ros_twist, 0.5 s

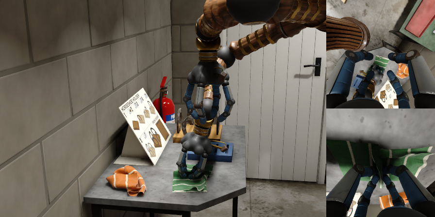R 575 2 22, 26 1 -97, 65 74 18, 22, tips 0 -19 178, 19 1 179, 0 22 179, -18 0 180. L 475 222 332, -1 3 -100, 29 96 2, 65, tips 0 43 179, 42 0 178, 0 -42 179, -42 0 178. Base. Camera 364 1432 682, 20 -94 -26, -98 -20 -3

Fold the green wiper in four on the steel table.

right_twist: {linear: {x: -0.009, y: -0.001, z: -0.003}, angular: {x: 0.00, y: 0.00, z: 0.00}}
right_gripper: {position: 0.000}
right_thumb: {thumb_x: 0.000, thumb_y: 0.014, thumb_z: -0.001}
right_index: {index_x: -0.011, index_y: 0.000, index_z: 0.000}
right_middle: {middle_x: 0.001, middle_y: -0.018, middle_z: 0.000}
right_ring: {ring_x: 0.017, ring_y: 0.000, ring_z: 0.000}
left_twist: {linear: {x: 0.000, y: 0.000, z: 0.000}, angular: {x: 0.00, y: 0.00, z: 0.00}}
left_gripper: {position: 0.065}
left_thumb: {thumb_x: 0.000, thumb_y: 0.000, thumb_z: 0.000}
left_index: {index_x: 0.000, index_y: 0.000, index_z: 0.000}
left_middle: {middle_x: 0.000, middle_y: 0.000, middle_z: 0.000}
left_ring: {ring_x: 0.000, ring_y: 0.000, ring_z: 0.000}
cmd_vel: {linear: {x: 0.000, y: 0.000}, angular: {z: 0.000}}
